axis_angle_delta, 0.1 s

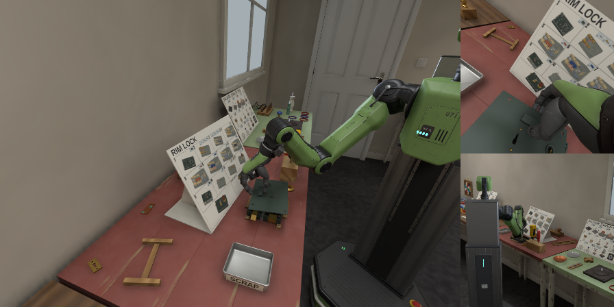R 575 -273 100, -16 23 -96, 67 -69 -28, 32, tips 15 23 124, 24 69 125, 7 70 125, -10 42 56. Base. Camera 996 186 550, -49 -74 -45, -84 54 3

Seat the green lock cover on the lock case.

position: 0.2 0.1 0.1; rotation: 0.74 0.66 0.15 0.5; gripper: 1.7; thumb: 0.2 2.6 -0.8; index: -0.1 -1.2 -0.3; middle: -0.1 -1.2 -0.4; ring: 0.0 -0.1 0.0
base: -2.0 0.0 -0.6
